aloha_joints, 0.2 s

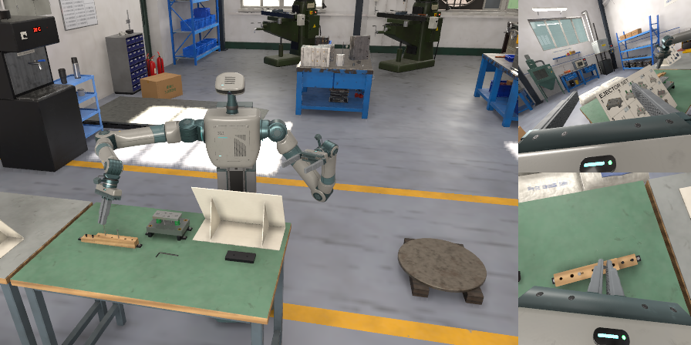R joints 73 80 -75 111 64 -78 66, 578 -573 969, 36 -23 -90, -54 -84 0, 8. L joints 6 34 46 142 -80 77 -18, 442 317 1184, 71 -70 -7, -71 -70 -13, 128. Torso joints 715. Base. Camera 2177 190 2002, -90 -2 -44, -2 100 -1
[0.101, 0.588, 0.807, 2.485, -1.402, 1.350, -0.316, 1.00, 1.280, 1.392, -1.308, 1.929, 1.116, -1.369, 1.149, 0.06, 0.715, 0.000, 0.000, 0.000]

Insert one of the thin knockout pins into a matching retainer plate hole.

[0.101, 0.588, 0.807, 2.485, -1.401, 1.350, -0.316, 1.00, 1.331, 1.405, -1.261, 1.983, 1.187, -1.421, 1.042, 0.00, 0.715, 0.000, 0.000, 0.000]
